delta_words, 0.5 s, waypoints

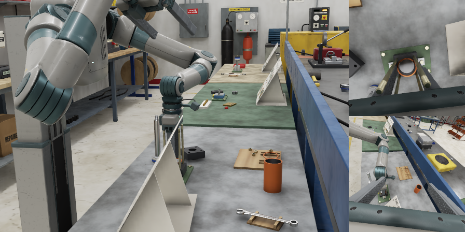R -8 40 1188, 54 59 61, 78 -8 -62, 128. L -15 491 1419, 0 100 0, -22 0 -97, 58. Base. Camera 561, -1 23 97, 100 3 0

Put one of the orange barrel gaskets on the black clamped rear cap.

R right 0 tipaway 0 L right 0 open 10 B500500500
